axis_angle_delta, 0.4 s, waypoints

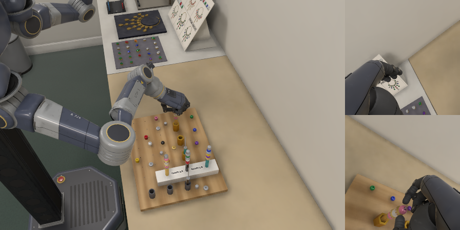R 571 -63 133, 4 2 -100, 98 -21 3, 12, tips 18 27 106, 18 66 108, 6 44 66, -10 41 58, -22 41 53. L 505 339 417, 0 0 -100, -100 0 0, 96, tips 15 12 123, 21 -106 124, 4 -106 125, -13 -107 122, -28 -104 102. Base. Camera 390 -814 974, 15 65 -74, 97 -23 -1

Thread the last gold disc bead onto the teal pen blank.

right position: 0.0 0.0 0.3; gripper: 1.4; thumb: 0.0 0.0 0.0; index: -0.1 0.2 0.0; middle: 0.0 0.0 0.7; ring: 0.0 -0.1 0.6; little: 0.1 -0.2 0.6
left position: 0.0 0.0 0.0
base: 0.0 0.0 0.0
